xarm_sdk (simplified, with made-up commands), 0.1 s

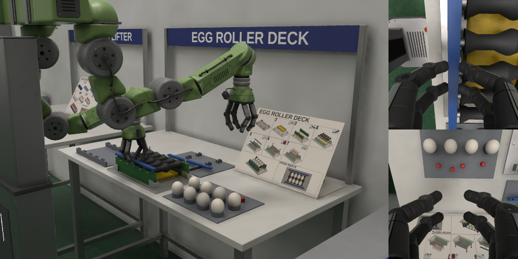R 555 -339 1111, 0 0 -100, 0 100 0, 30, tips 18 -23 146, 18 23 147, -18 23 147, -18 -23 147. L 368 59 937, 0 0 -100, 100 -5 0, 11, tips 18 14 145, 18 -13 146, -18 -13 146, -18 14 145. Base. Camera -535 -1260 1434, 67 71 -23, 73 -68 0
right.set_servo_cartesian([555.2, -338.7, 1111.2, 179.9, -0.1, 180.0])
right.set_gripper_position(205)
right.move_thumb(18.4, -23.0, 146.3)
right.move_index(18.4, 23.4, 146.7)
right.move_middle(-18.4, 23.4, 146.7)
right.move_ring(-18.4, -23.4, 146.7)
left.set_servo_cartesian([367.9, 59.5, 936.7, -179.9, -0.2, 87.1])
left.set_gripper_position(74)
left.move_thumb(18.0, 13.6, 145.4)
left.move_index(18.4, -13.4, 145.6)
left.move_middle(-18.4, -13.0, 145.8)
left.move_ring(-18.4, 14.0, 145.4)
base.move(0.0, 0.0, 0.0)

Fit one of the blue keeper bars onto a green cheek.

right.set_servo_cartesian([555.2, -338.6, 1111.3, 180.0, -0.1, 180.0])
right.set_gripper_position(209)
right.move_thumb(18.4, -23.0, 146.0)
right.move_index(18.4, 23.9, 146.9)
right.move_middle(-18.4, 23.9, 146.9)
right.move_ring(-18.4, -23.9, 146.9)
left.set_servo_cartesian([367.9, 59.4, 936.7, -179.9, -0.2, 87.1])
left.set_gripper_position(84)
left.move_thumb(18.0, 13.9, 145.2)
left.move_index(18.4, -14.0, 145.2)
left.move_middle(-18.4, -13.5, 145.4)
left.move_ring(-18.4, 14.4, 145.0)
base.move(0.2, 0.2, 0.0)
